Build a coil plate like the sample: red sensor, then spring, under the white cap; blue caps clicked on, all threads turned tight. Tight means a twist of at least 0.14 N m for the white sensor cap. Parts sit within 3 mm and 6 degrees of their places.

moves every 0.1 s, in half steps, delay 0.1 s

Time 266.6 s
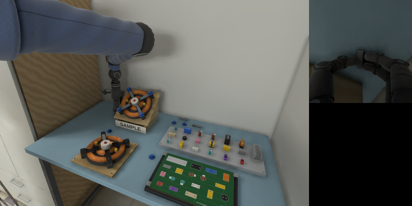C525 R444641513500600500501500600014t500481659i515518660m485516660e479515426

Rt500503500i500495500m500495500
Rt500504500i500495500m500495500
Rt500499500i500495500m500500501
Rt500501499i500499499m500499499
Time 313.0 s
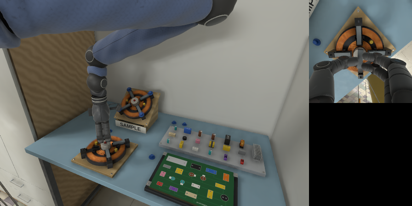C525 R445621412500600500529500404007t500484659i515513660m485513660e524484379

R454528484498490501500
R479526493
R493520498
R498512499
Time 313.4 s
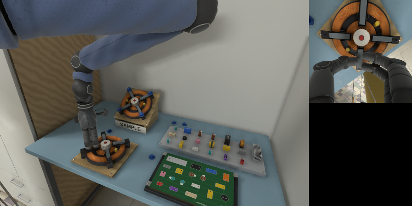C525 R435626408500600499537499407007t500484659i515513660m485513660e519490388

R498506501500498500500
hold
R497500503500500500500
hold
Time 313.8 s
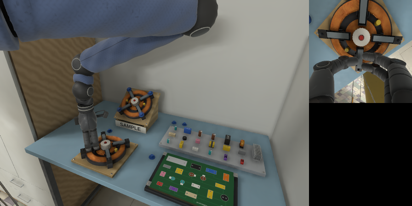C525 R435627407499600499538499408007t500484659i515513660m485513660e519491388

hold
R498502501
R499502502
hold
hold
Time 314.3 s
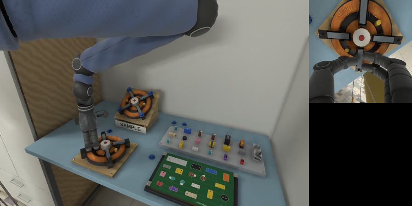C525 R435627408499600499538499407007t500484659i515513660m485513660e519491388

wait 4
R498502501
R498504501500502500500
R496506501
R496510501
R494510500
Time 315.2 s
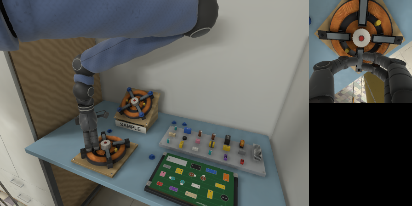C525 R435628408499600499537499407007t500484659i515513660m485513660e519492388

R491506498
R492504500
R496508499
R498510501
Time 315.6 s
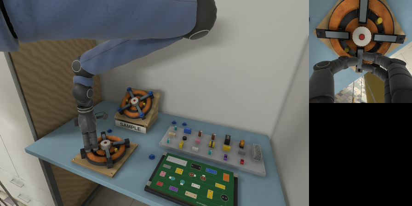C525 R434629408499600499537500407007t500484659i515513660m485513660e519493389

R498508501
R496506501
hold
hold
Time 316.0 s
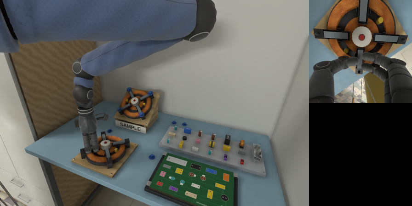C525 R434631408499600499537499407007t500484659i515513660m485513660e519495388

hold
Rt500503499i500497499m500498500
Rt500500499i500499500m500499500
Rt500498500i500502500m500502500
Rt500497500i500503500m500503500
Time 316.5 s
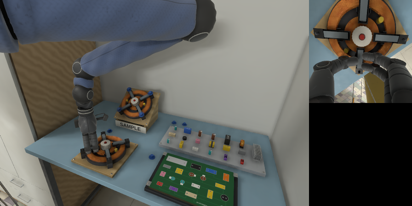C525 R434631408499600499537500407007t500483659i515513660m485513660e519495389

Rt500495500i500506500m500506500
Ri500506500m500506500
hold
hold
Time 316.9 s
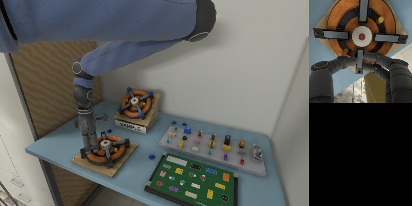C525 R434631408499600499537500407017t500479659i515518660m485518660e519495389

hold
hold
R498498501
R498490501
R498482501
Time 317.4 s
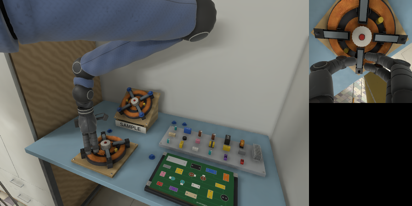C525 R434630408499600499537500407020t500478659i515520660m485520660e519495388

R496476501
R496476501e545476425
R497482503
R497490503
